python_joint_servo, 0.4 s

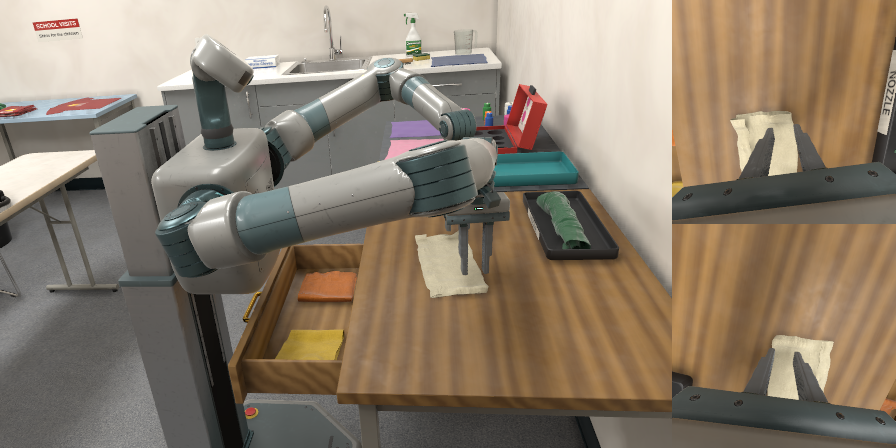R joints 107 10 -106 94 -74 76 -17, 573 36 871, 0 -1 -100, -99 -13 0, 34. L joints 113 47 -114 114 101 -78 -18, 549 257 870, 0 0 -100, 99 17 0, 36. Torso joints 575. Base. Camera 471 -1057 1497, -16 89 -42, 99 14 -9
right.servo_j([1.865, 0.174, -1.856, 1.649, -1.295, 1.329, -0.298])
right.gripper.move(0.034)
left.servo_j([1.966, 0.824, -1.991, 1.996, 1.760, -1.355, -0.308])
left.gripper.move(0.036)
torso.move(0.575)
base.move(0.000, 0.000, 0.000)

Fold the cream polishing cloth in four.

right.servo_j([1.826, 0.168, -1.879, 1.643, -1.333, 1.300, -0.293])
right.gripper.move(0.033)
left.servo_j([1.935, 0.813, -2.027, 2.000, 1.720, -1.304, -0.269])
